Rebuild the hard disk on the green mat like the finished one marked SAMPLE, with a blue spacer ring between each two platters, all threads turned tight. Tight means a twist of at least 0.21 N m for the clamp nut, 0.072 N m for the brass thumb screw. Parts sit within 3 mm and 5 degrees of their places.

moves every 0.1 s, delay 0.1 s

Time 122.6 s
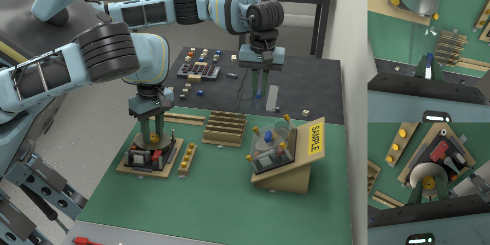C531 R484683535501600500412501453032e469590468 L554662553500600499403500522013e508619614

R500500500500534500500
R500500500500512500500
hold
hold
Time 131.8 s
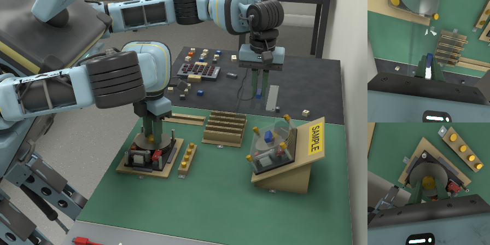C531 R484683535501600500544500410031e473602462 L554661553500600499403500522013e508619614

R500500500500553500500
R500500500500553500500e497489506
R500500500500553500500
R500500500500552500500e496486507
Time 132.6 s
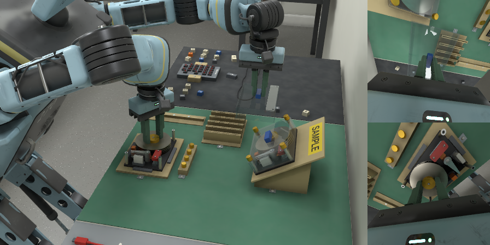C531 R484683534501600500421501439032e471594466 L554662553500600499403500522013e508618614

hold
R500500500500500500500
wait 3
R499500500500500500510
R499500500500500500507
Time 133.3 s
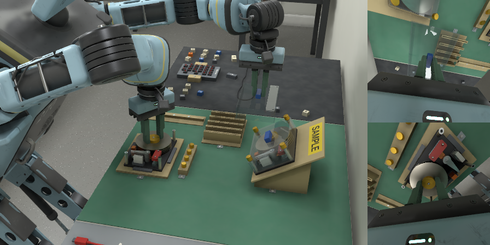C531 R484683534501600500420501440032e471594466 L554661553500600499403500522013e508618614

hold
L500493500
L500484500
R500493500 L493479497
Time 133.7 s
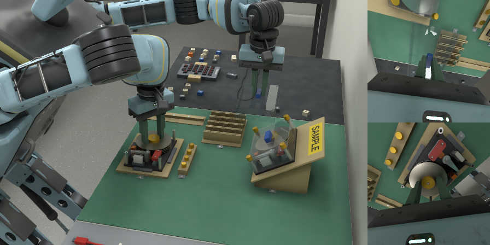C531 R484683534501600500420501440039e471594466 L554659553500600499403500522013e508617614

R499485499500501500500 L482479494
R498481490 L468485490
R495481476 L455491486
R493486460 L447498482
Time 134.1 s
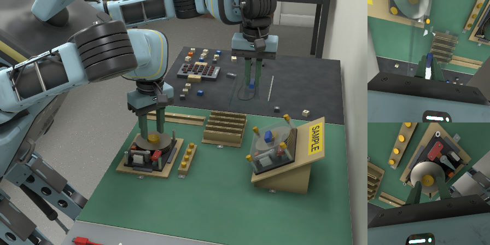C531 R483677531501600500420501441039e467590460 L544652549500600498403500522013e507614616

R491492449e479507446 L445503481500501501500
R490496444e475514442 L444507481
R490499443e469514444 L444509481
R490501443e466521446 L445511482
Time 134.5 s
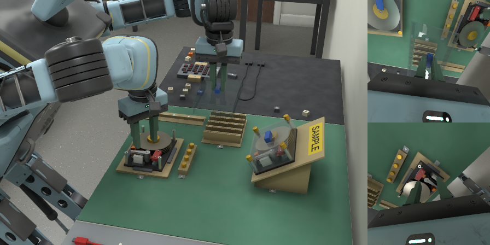C531 R480673509501600500420501441039e456594436 L520653541500600498403500523013e507614615

R490503443 L446512482
R490505443 L447515482501501501500
R490505444e453523459 L448519483e502502477
R490504444e451527464 L453522485e501504478
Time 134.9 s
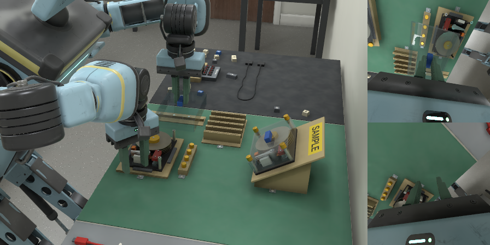C531 R476675484501600500420501441039e437604415 L496658533499600499403499524013e508615607

R490505443 L462523487e501506480
R491505447 L475523492e501511486
R492504453 L489519497e501512493
R494502464 L497512499e501506499
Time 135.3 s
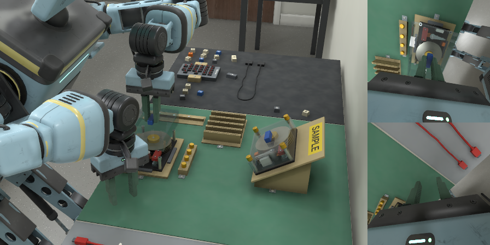C531 R472677460501600500419501441039e415614404 L482668528499600499403499524013e508619601

R496502475e480516494 L500505500
R498501486e490512497
Re497505499
hold
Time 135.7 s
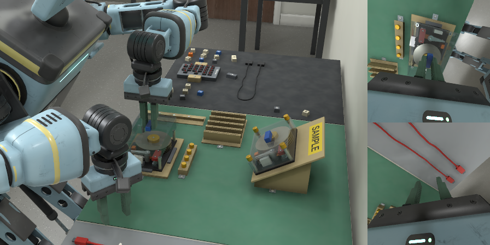C531 R470677450501600500419501441039e409619402 L482671528498600499403499524013e509619601

hold
hold
L500500500
L500501500
L500503500
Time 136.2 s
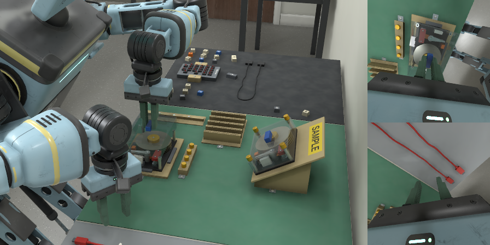C531 R470677450501600500419501441039e409619402 L482670528498600499403499524013e509620601

L500505500
L500505500
L500505500
L500505500
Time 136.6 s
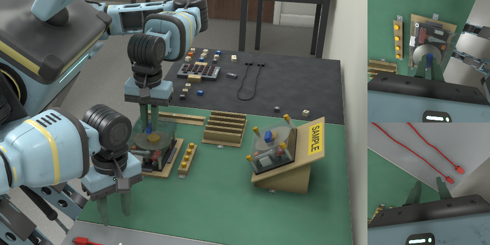C531 R470677450501600500419501441039e409619402 L482673528498600499403499524013e509621601

L500505500
L500505500
L500505500
L500505500
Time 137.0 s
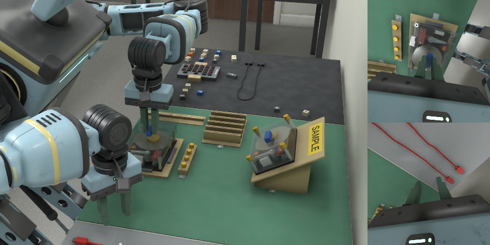C531 R470677450501600500419501441039e409619402 L482675528498600499403499524013e509622601

L500505500
L500505500
L500505500
L500505500
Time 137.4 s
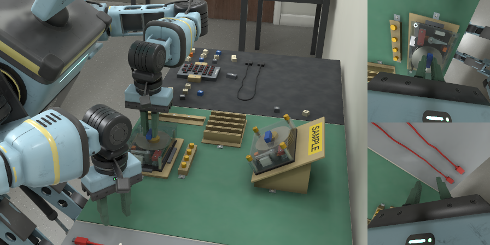C531 R470677450501600500419501441039e409619402 L482677528498600499403499524013e509624601

L500505500
L500505500
L500505500
L500503500
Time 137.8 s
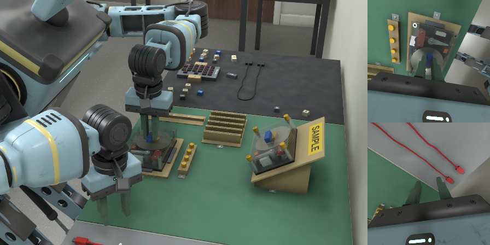C531 R470677450501600500419501441039e409619402 L482680528498600499403499524013e509625601

hold
hold
L500500500
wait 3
L500500500500500500510
L500501500
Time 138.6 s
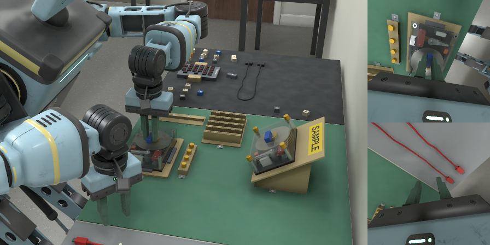C531 R470677450501600500419501441039e409619402 L482680527498600498403499524015e509625601

L500502500
L500502500
hold
hold
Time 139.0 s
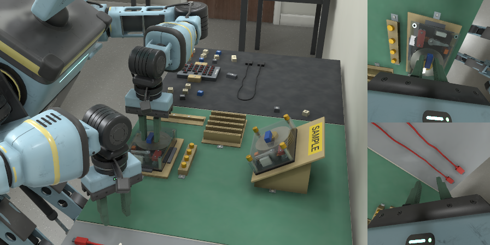C531 R470677450501600500419501441039e409619402 L482680527498600498403499524023e509625601

hold
L500491500
L501483501500497499500
L508482502500487500500
L517485502500475500500
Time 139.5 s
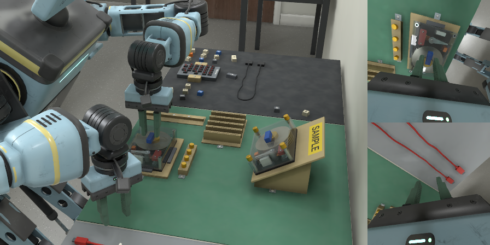C531 R470677450501600500419501441039e409619402 L483675528499600498401499516023e509622602

L524491503500465500500
L527497504500458500500
L526502504500455500500
L525504504500455500500e500498510
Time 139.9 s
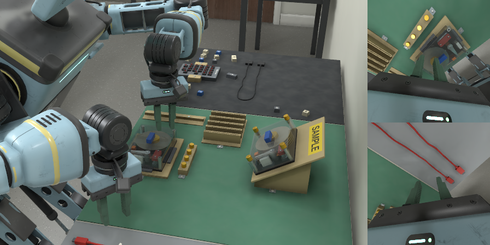C531 R470677450501600500419501441039e409619402 L494673530499600498410498457023e509621606

L525507504500456500500e500499509
L525509504500456499500
L523513503500460499500
L520516503500465500500
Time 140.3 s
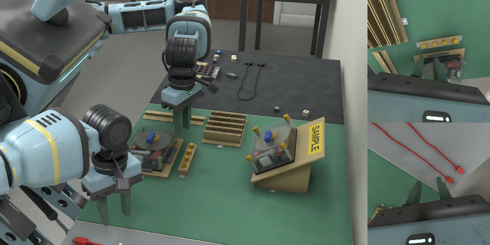C531 R470677450501600500419501441039e409619402 L505677531499600498455498411023e509622609

L513518502500476500500
L506516501500488499500
L501509500500495499500
hold
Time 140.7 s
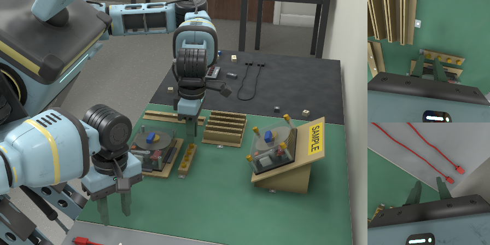C531 R470677450501600500419501441039e409619402 L508683532499600499478499402023e509625610

hold
hold
L500506500
L500511500
L500513500
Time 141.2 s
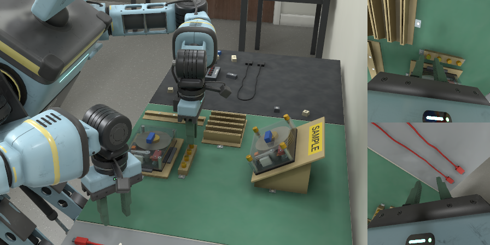C531 R470677450501600500419501441039e409619402 L508685532500600499478499402023e509626610

L501511500
L500507500
hold
hold
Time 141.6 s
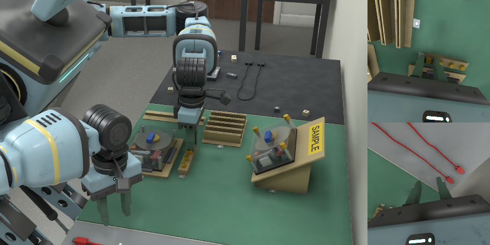C531 R470677450501600500419501441039e409619402 L508689532500600499478499402023e509628610

L500500500500500501477
hold
L500500500500500500500
hold
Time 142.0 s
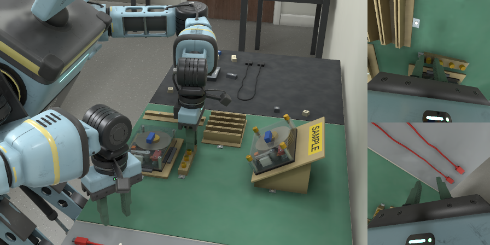C531 R470677450501600500419501441039e409619402 L508689532499600499478498402023e509628610

hold
hold
hold
hold
L500491500
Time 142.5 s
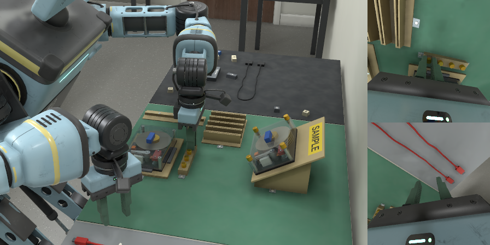C531 R470677450501600500419501441039e409619402 L508689532499600499478498402012e509628610

L500483501500498500500
L497479503500488500500
L494479505500476500500e499485505
L491480507500466500500e498483506
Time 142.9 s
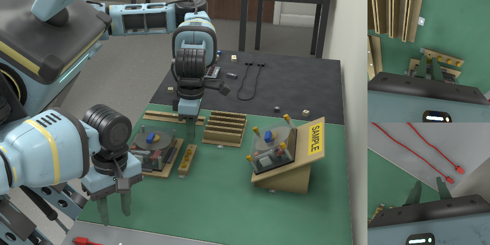C531 R470677450501600500419501441039e409619402 L507681533499600498496498400012e509623611

Re500501500 L487483509500459500500
L486487511500456500500
L485490512500457501500e498489509
L485490511500461500500e497487510
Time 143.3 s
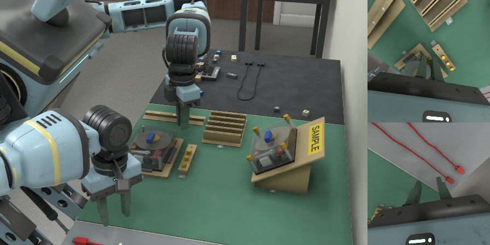C531 R470677450501600500419501441039e409619402 L501674537499600498557499418012e508618615

L485496512500466501500
L490505508500478501500
L495511504500489500500
L499509501501496500500
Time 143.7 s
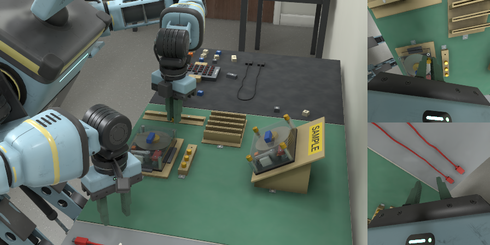C531 R470677450501600500419501441039e409619402 L496675541499600498582500442012e508618618

hold
L500500500500500500500
hold
hold
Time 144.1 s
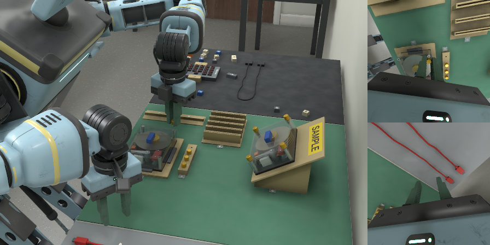C531 R470677450501600500419501441039e409619402 L496676541499600499582500443012e508618618

L500501499
L500502499500499500500
L500503500
L500504500
L500505500
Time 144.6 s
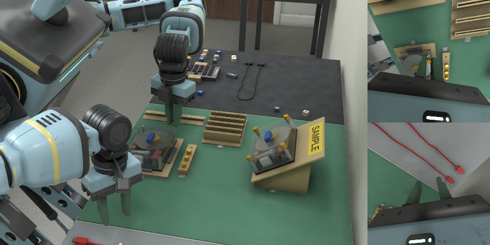C531 R470677450501600500419501441039e409619402 L496677541499600499583500444012e508619618

L500505500
L500505500
L500505500
hold
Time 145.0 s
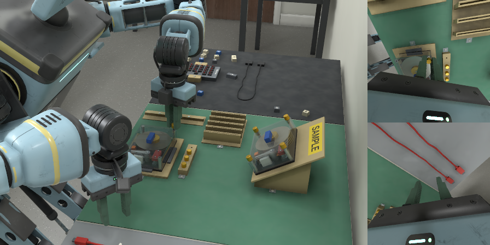C531 R470677450501600500419501441039e409619402 L497679541499600499583500444012e508620618

L500501500
hold
hold
L500501500500525500500
L500501500500549500500
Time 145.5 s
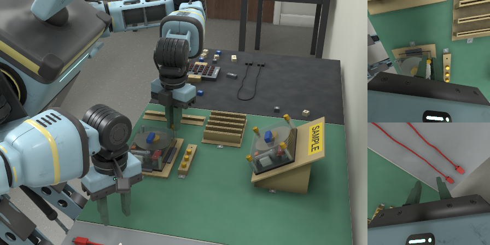C531 R470677450501600500419501441039e409619402 L497680541499600499574500432012e508621618

L500501500500557500500e500501500
L500501500500558500500
L500501500500558500500
L500501500500558500500
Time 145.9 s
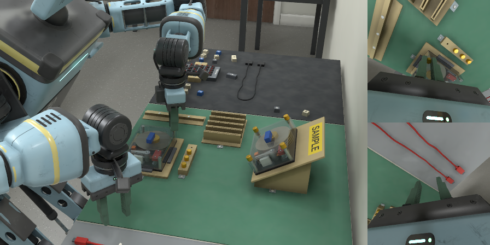C531 R470677450501600500419501441039e409619402 L497680541499600498496498400012e508622618

L500501500500558500500
L500501500500557501500e500501499
L500501500500558500500
L500501500500558500500
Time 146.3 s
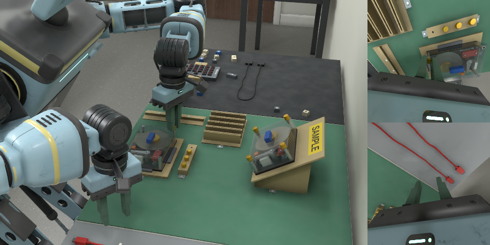C531 R470677450501600500419501441039e409619402 L497680541499600498420498440012e508623618

L500501500500557500500
L500501500500557500500e500501500
L500501500500557500500
L500501500500558500500
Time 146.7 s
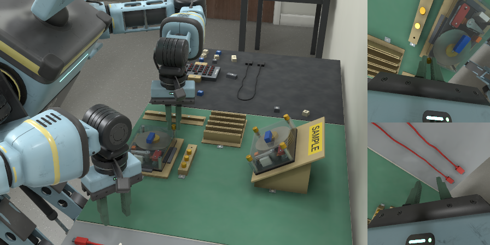C531 R470677450501600500419501441039e409619402 L497680541499600498402500522012e508624618

L500501500500558500500
L500501500500558500500e500501499
L500501500500558500500
L500501500500558500500
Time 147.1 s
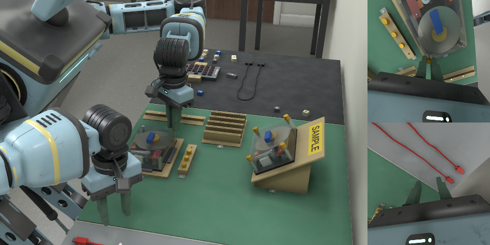C531 R470677450501600500419501441039e409619402 L497680541499600498455501590012e508625618

L500501500501557500500
L500501500500558500500e500501500
L500501500500557500500
L500501500500557500500
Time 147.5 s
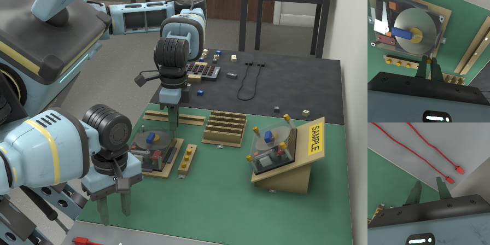C531 R470677450501600500419501441039e409619402 L497680541499600498540502592012e508626618

L500501500500558500500e500501500
L500501500500558500500
L500501500500558500500
L500501500500554500500
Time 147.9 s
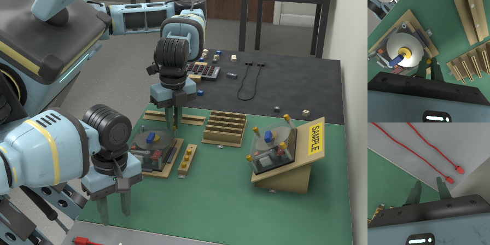C531 R470677450501600500419501441039e409619402 L497680541499600498596502527012e508627618

L500501500500533500500e500499500
L500501500500511500500
hold
hold
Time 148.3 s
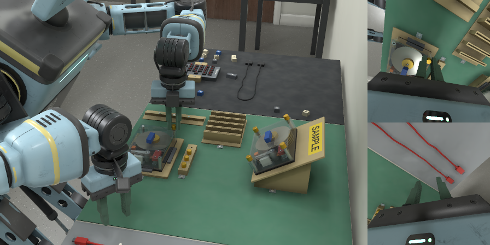C531 R470677450501600500419501441039e409619402 L497680541499600498600501498012e508627618

L500501500500476500510
L500501500500452500507
L500500500500444500500
L500499500500444500500e500497501
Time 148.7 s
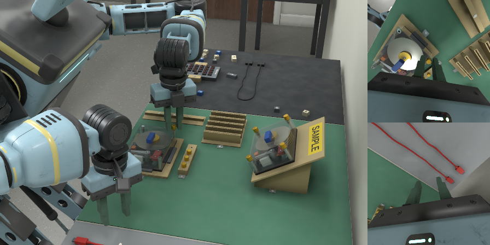C531 R470677450501600500419501441039e409619402 L497680541499600498585502552019e508627618

L500500500500444500500
L500500500500443500500
L500500500500444500500
L500500500500444500500e500497501
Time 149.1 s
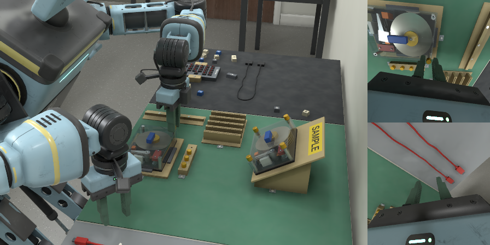C531 R470677450501600500419501441039e409619402 L497680541499600498517502599019e508626618

L500500500500444500500
L500500500500444500500
L500500500500444500500e500497501
L500500500500444500500
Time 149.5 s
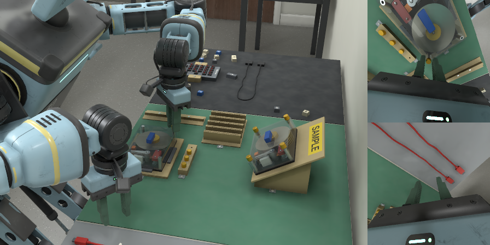C531 R470677450501600500419501441039e409619402 L497680541499600498437500577019e508625618

L500499500500444500500
L500500500500443500500
L500500500500444500500e500497501
L500500500500444500500
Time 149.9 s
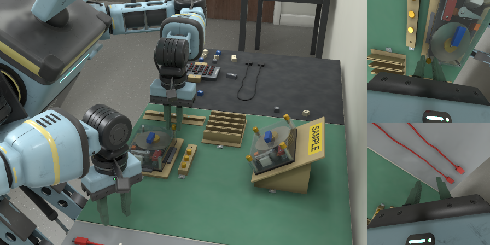C531 R470677450501600500419501441039e409620402 L497680541499600498400499503019e508624618

L500500500500444500500
L500500500500444499500e499494499
L500500500500444499500
L500500500500444500500
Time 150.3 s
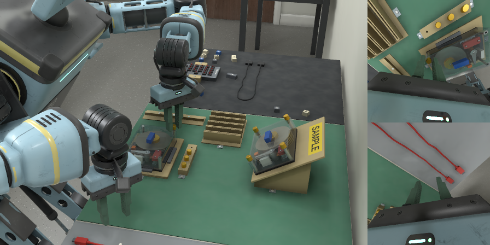C531 R470677450501600500419501441039e409618402 L497680541500600498432498426019e508622618

L500502500500445501500
L500500500500444500500e500496500
L500499500500444500500
L500499500500444500500
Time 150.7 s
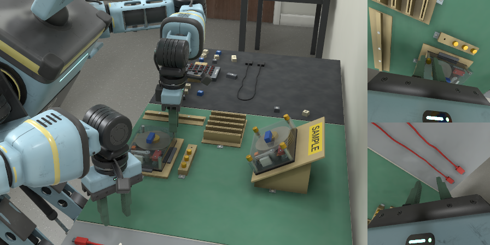C531 R470677450501600500419501441039e409619402 L496680541499600498510498401019e508622618

L500499500500444500500
L500500500500444500500e500496501
Re500499500 L500500500500445500481
L500500500500478500500
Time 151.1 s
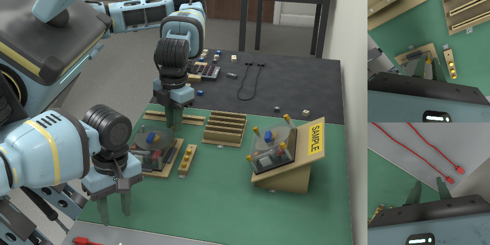C531 R470677450501600500419501441039e409620402 L496680541499600498582500442018e508620618

L500500500500524500500
L500501500500549500500
L500501500500556500500
L500501500500557500500
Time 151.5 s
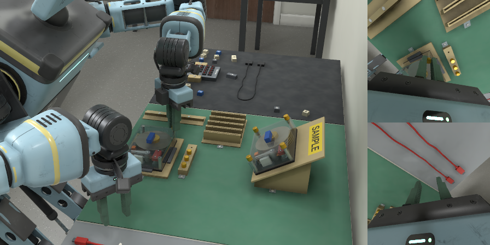C531 R470677450501600500419501441039e409619402 L497680541499600498539499408011e508621618

L500501500500558500500
L500501500500558500500e500501498
L500501500500556500500
L500501500500556500500
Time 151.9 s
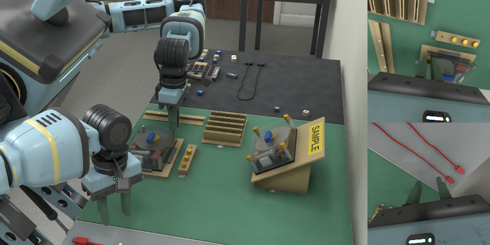C531 R470677450501600500419501441039e409619402 L497680541499600498455498411011e508622618

L500501500500556500500
L500501500500556500500e500501499
L500501500500556500500
L500501500500556500500
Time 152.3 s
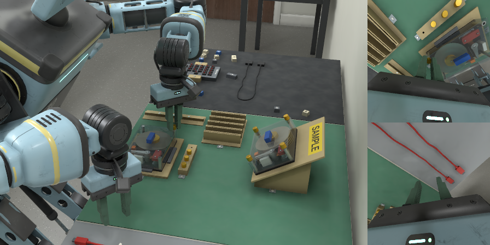C531 R470677450501600500419501441039e409619402 L497680541499600498403499476011e508624618

L500501500500556500500
L500501500500556500500e500501500
L500501500500556500500
L500501500500556500500
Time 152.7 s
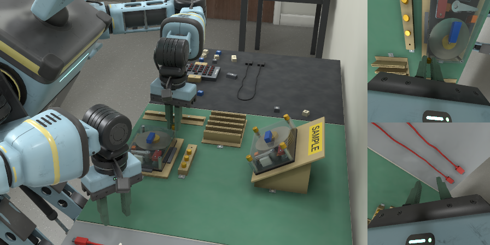C531 R470677450501600500419501441039e409619402 L497680541499600498418500557011e508625618

L500501500500556500500
L500501500500556500500e500500500
L500501500500556500500
L500501500500557500500
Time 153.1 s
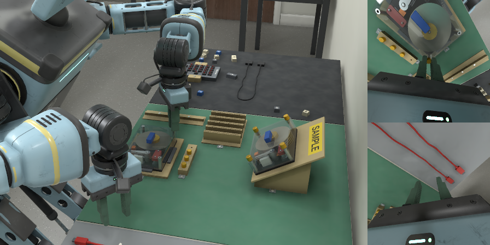C531 R470677450501600500419501441039e409619402 L497680541499600498489502599011e508625618

L500501500500556500500
L500501500500555500500e500500500
L500501500500556500500
L500501500500556500500
